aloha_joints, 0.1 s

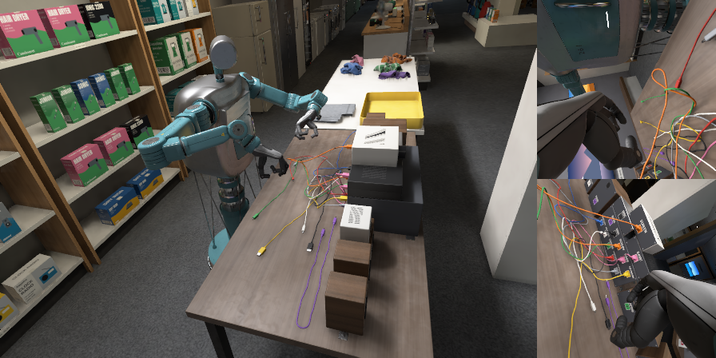R joints 101 92 -89 131 70 -61 12, 428 -376 230, 12 -25 -96, 89 46 -1, 17, tips 17 24 107, 17 69 108, 7 44 74. L joints 58 32 -48 100 106 -70 -118, 461 13 204, 41 -69 -59, 86 51 0, 15, tips 17 -26 107, 17 -68 108, 6 -44 74. Torso joints 302. Base. Camera 802 -1279 830, -34 78 -52, 94 33 -12
[1.010, 0.554, -0.837, 1.748, 1.856, -1.229, -2.058, 0.16, 0.017, -0.026, 0.107, 0.017, -0.068, 0.108, 0.006, -0.044, 0.074, 1.768, 1.602, -1.553, 2.289, 1.222, -1.063, 0.209, 0.18, 0.017, 0.024, 0.107, 0.017, 0.069, 0.108, 0.007, 0.044, 0.074, 0.302, 0.000, 0.000, 0.000]

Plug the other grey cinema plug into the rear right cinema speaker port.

[1.022, 0.555, -0.869, 1.658, 1.960, -1.460, -2.232, 0.16, 0.016, -0.025, 0.107, 0.017, -0.068, 0.108, 0.007, -0.044, 0.074, 1.768, 1.601, -1.553, 2.289, 1.221, -1.064, 0.209, 0.18, 0.017, 0.024, 0.107, 0.017, 0.070, 0.107, 0.007, 0.044, 0.074, 0.302, 0.000, 0.000, 0.000]
